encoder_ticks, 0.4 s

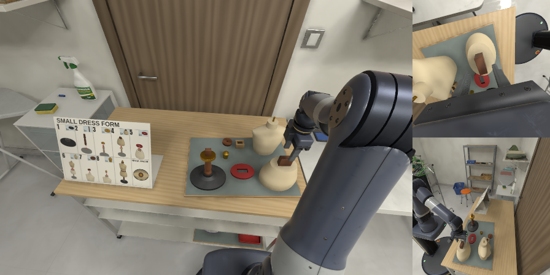R joints 16 31 85 0 64 -110, 494 -122 1012, 0 1 -100, -100 -7 0, 51. Torso joints 529. Base. Head 5 46. Camera 21 160 1555, 69 6 -72, 9 -100 0
2229,2402,3016,2052,2777,793,51,529,0,0,2048,2104,2571

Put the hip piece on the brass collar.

2230,2433,3042,2048,2712,788,51,528,0,0,2048,2103,2571
